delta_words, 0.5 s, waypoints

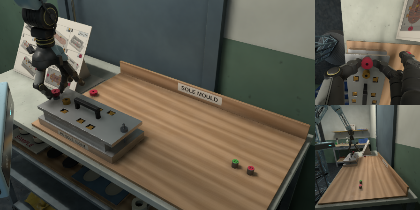R -372 608 1023, 0 100 0, 58 0 81, 26, tips 0 -27 175, 30 97 176, 0 23 177, -30 101 174. Base. Camera 729, 0 55 84, 100 0 0

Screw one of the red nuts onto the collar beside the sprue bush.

R right 1 up 1 near 1 cw 61 close 15t500523492i500500500m500465484r500506495 B500500500
